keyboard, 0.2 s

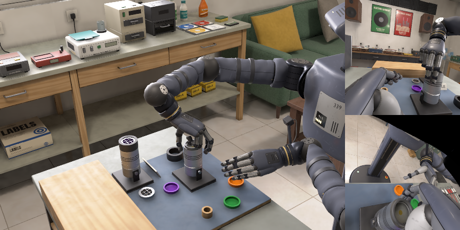R 36 679 1054, 1 100 0, 99 -1 -16, 67, tips 15 6 124, 23 88 126, 6 87 125, -10 40 66, -22 39 59. L 166 706 992, -72 57 39, 67 41 63, 96, tips 15 12 123, 21 -106 124, 4 -106 125, -13 -107 122, -28 -104 102. Camera 814, -2 47 88, 100 5 0

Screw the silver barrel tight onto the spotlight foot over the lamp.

R> a1 f1 s1
